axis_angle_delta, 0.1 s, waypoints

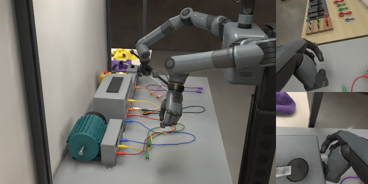R 578 -461 36, 31 0 -95, -53 -83 -18, 9, tips 16 28 108, 26 65 109, 6 44 74, -13 40 66. L 411 471 203, 37 -6 -93, 29 -94 17, 9, tips 17 -28 107, 26 -65 109, 6 -43 75, -13 -40 66. Base. Camera 388 1640 847, 9 -91 -40, -99 -11 1

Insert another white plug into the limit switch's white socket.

right position: -5.6 0.4 3.1; rotation: -0.04 -0.08 -1.00 1.0; gripper: 1.0; thumb: 0.2 -0.1 0.0; index: 0.0 0.0 0.0; middle: 0.0 0.0 -0.1; ring: 0.0 0.0 0.0
left position: 0.0 0.0 0.0; gripper: 0.9; thumb: 0.0 0.0 0.0; index: 0.0 0.1 0.0; middle: 0.0 0.0 -0.1; ring: 0.0 0.0 0.0
base: 0.0 0.0 0.0
